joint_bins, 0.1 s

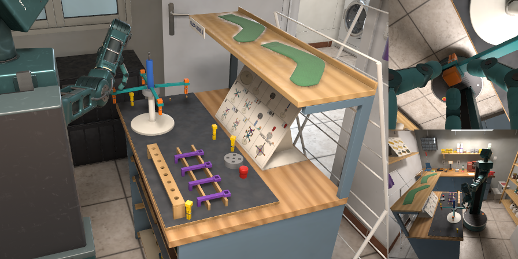R joints 33 72 54 36 -103 131, 617 -271 203, -1 -1 -100, -85 -53 1, 34, tips 0 -24 153, 23 13 153, -21 12 152. Torso joints 607. Base. Camera -798 -125 834, 82 -27 -51, -31 -95 1

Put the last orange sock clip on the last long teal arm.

129 136 122 129 126 130 68 128 125 128 129 129 128 126 130 128 128 128 128 128
